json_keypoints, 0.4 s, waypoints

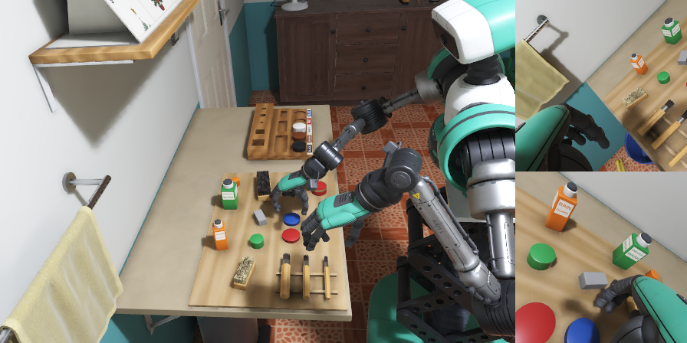R 494 106 53, 0 0 -100, 100 -9 0, 64, tips 15 7 124, 24 86 126, 7 86 125, -10 41 66, -21 39 60. L 334 419 263, 0 -1 -100, -100 2 0, 41, tips 16 -22 124, 21 -67 125, 4 -90 125, -12 -91 122, -27 -92 108. Base. Camera 286 1014 857, 26 -77 -58, -96 -26 -8
{"right": {"points": [494.0, 105.7, 173.3, 452.2, 109.5, 53.3, 535.8, 102.2, 53.3], "thumb": [15.0, 7.2, 124.5], "index": [23.7, 85.9, 125.5], "middle": [6.6, 86.3, 125.2], "ring": [-10.2, 40.7, 66.0], "little": [-21.5, 39.3, 59.6]}, "left": {"points": [334.0, 419.5, 383.1, 303.2, 419.4, 263.1, 364.7, 418.1, 263.1], "thumb": [16.1, -22.1, 124.3], "index": [21.1, -66.9, 124.8], "middle": [4.1, -90.3, 125.4], "ring": [-12.4, -90.9, 121.6], "little": [-27.4, -91.8, 108.3]}, "base": [0.0, 0.0, 0.000]}

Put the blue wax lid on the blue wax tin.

{"right": {"points": [494.2, 105.1, 140.7, 452.2, 109.3, 20.7, 536.2, 101.3, 20.7], "thumb": [15.1, 7.5, 124.5], "index": [23.6, 86.7, 125.5], "middle": [6.6, 86.5, 125.3], "ring": [-10.3, 40.1, 66.3], "little": [-20.7, 39.6, 58.9]}, "left": {"points": [333.9, 419.5, 383.1, 303.3, 419.4, 263.1, 364.5, 418.1, 263.2], "thumb": [16.0, -21.9, 124.3], "index": [21.1, -66.7, 124.8], "middle": [4.1, -90.1, 125.4], "ring": [-12.4, -91.2, 121.6], "little": [-27.3, -92.1, 108.5]}}
